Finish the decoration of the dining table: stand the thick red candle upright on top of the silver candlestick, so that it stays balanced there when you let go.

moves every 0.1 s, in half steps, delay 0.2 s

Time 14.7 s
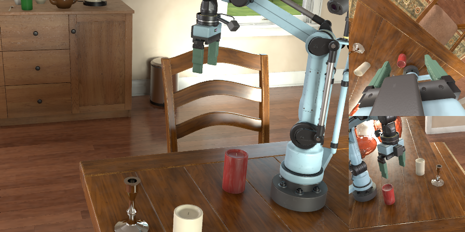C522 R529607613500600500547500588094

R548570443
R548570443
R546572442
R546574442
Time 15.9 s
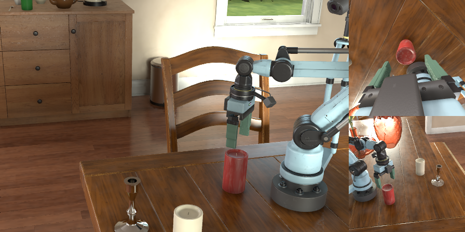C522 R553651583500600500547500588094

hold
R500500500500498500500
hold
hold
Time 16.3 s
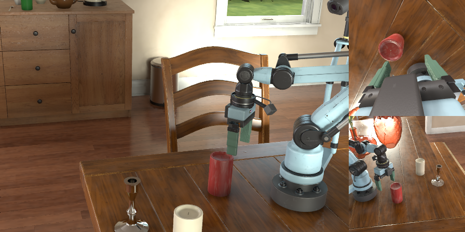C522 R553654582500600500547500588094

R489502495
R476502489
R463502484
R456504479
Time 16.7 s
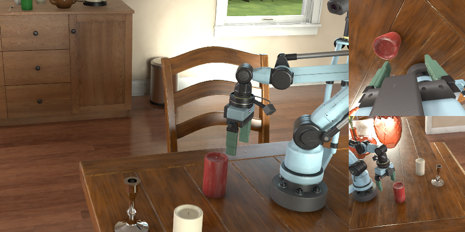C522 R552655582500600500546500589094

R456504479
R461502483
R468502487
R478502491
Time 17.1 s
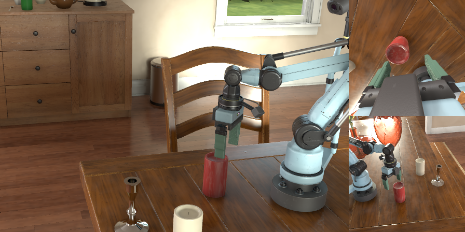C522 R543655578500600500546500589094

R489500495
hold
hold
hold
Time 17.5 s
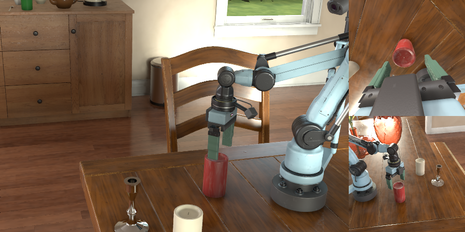C522 R540655576500600500546500589094

R493502496
R485502493
R487500494
hold
hold
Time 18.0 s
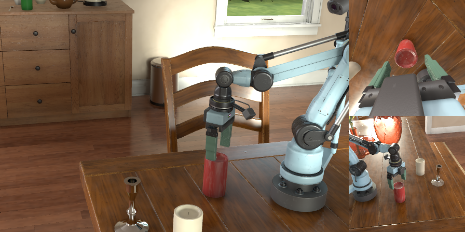C522 R538656576500600500546500589094

hold
R500514500
R500530500
R500548500
R500558500
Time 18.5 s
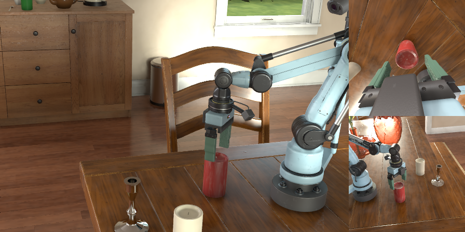C522 R537658576500600500546500589094

R500558500
R500550500
R502534501
R500522500
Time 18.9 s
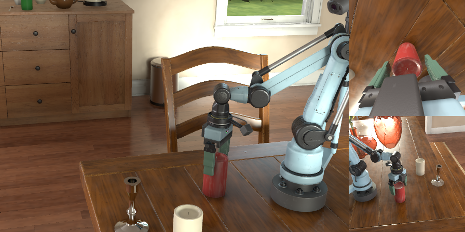C522 R537669576500600500546500589094

R500512500
hold
hold
hold
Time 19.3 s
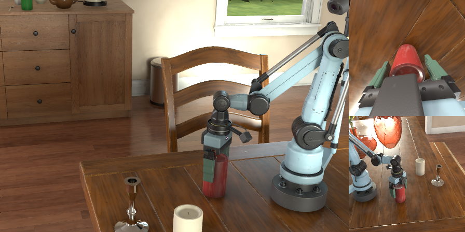C522 R538673576500600500546500589094

R500500500500500500464
hold
hold
hold
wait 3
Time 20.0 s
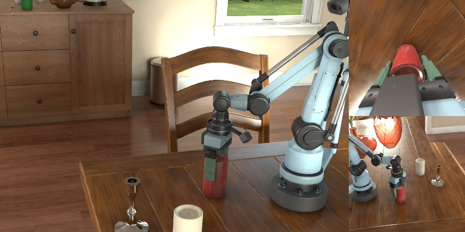C522 R538673576500600500546500589068

hold
R500494500
R500482500
R500466500500500500490
R500450500
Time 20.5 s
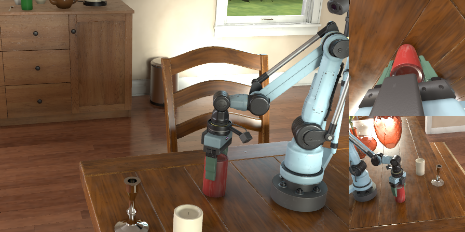C522 R538673576500600500546500589066

R500446500
R500452500
R500468500
hold
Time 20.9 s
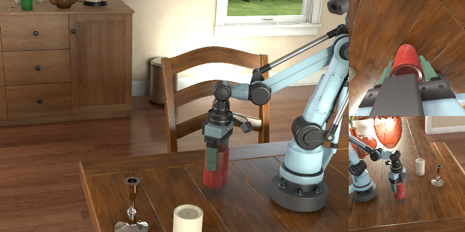C522 R538663576500600500546500589065

hold
hold
hold
hold
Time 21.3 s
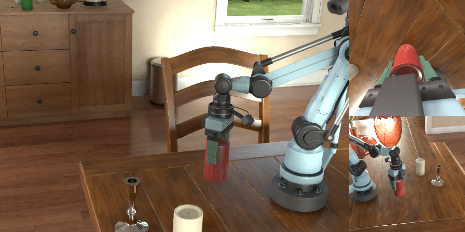C522 R538660576500600500546500589065

R491486492
R482474484
R471460475
R464448468
R451436457
R442428446
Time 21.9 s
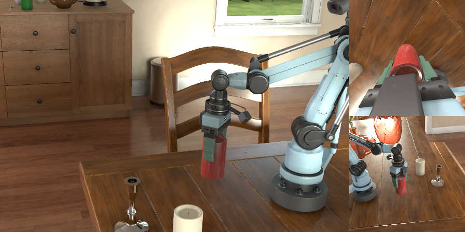C522 R534656573500600500546500589065

R433426441
R432430438
R429438436
R426446434
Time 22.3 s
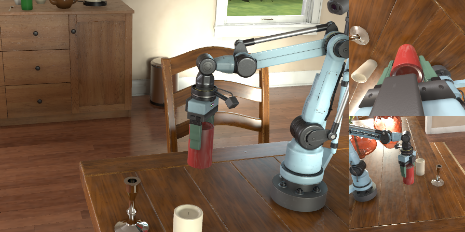C522 R523642563500600500546499589065

R421458431
R418468427
R418482424
R418492427
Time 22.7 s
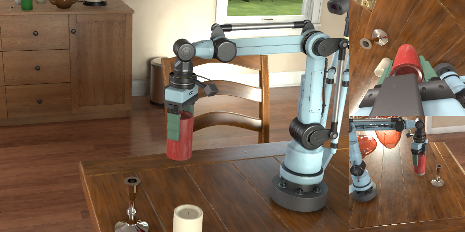C522 R505630548500600500546499589065

R422502432
R430508439
R444516450
R457522463
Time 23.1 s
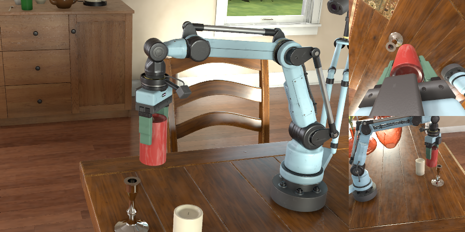C522 R489629533500600500546499589065

R471522475
R484518485
R492508495
hold
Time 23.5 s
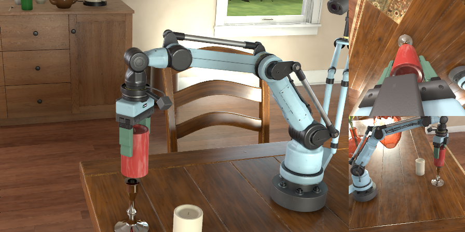C522 R482633526500600500546500589065

hold
hold
R502500501
R503504499
R501508498
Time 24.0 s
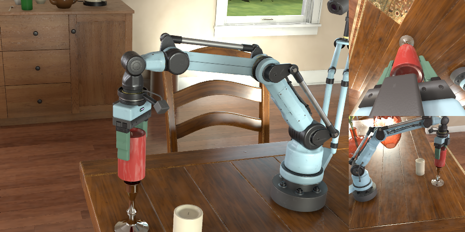C522 R481634526500600500546500589065

R501508498
R502508501
R502506501
R500506500
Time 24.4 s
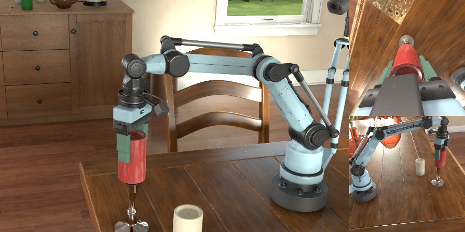C522 R481636525500600500546500589065

R500506500
R500506500
hold
R500498500
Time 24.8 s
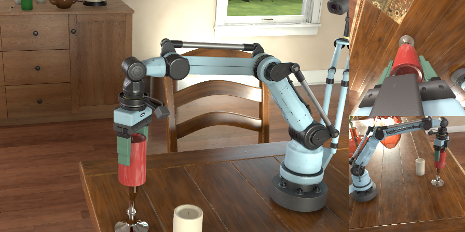C522 R481638526500600500546500589065

hold
hold
hold
hold
hold
R500500500500500500529
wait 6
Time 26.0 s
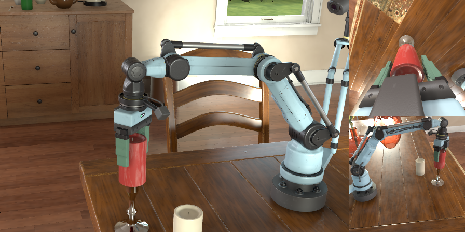C522 R481638526500600500546500589092

hold
R500496500
R500484500
R500470500
R500454500
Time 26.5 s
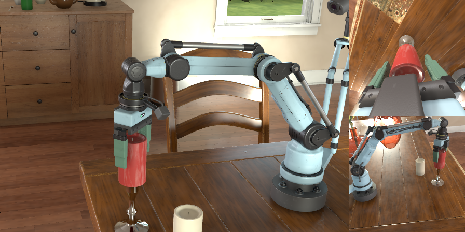C522 R481638526500600500546500589094

R500442500
R500436500
R500434500
R515444507
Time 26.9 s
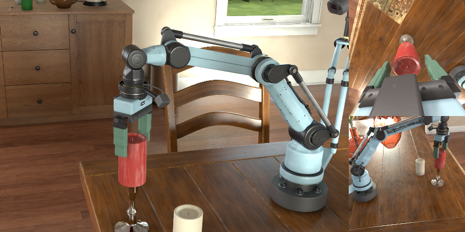C522 R481627526500600500546500589094

R534462514
R548476518
R562482525
R575488531
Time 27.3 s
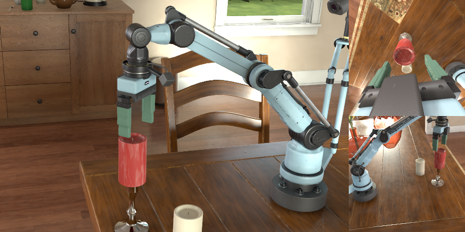C522 R484618527500600500546500589094

R578492533
R572494529
R557494522
R540496516
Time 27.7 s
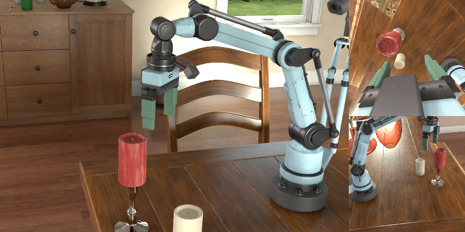C522 R500615533500600500546500589094

R524498511
hold
hold
hold
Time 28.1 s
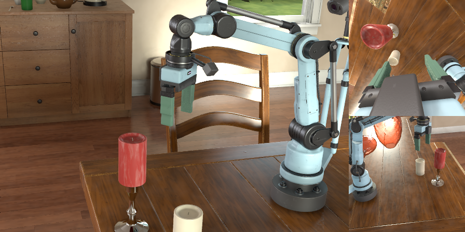C522 R507614536500600500546500589094

hold
hold
hold
hold
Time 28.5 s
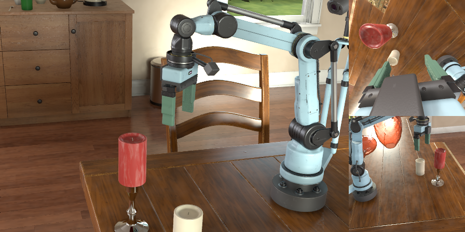C522 R508614536500600500546500589094

hold
hold
hold
hold
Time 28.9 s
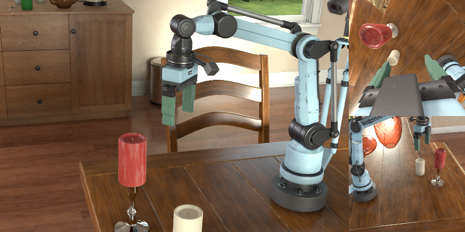C522 R508614536500600500546500589094

done
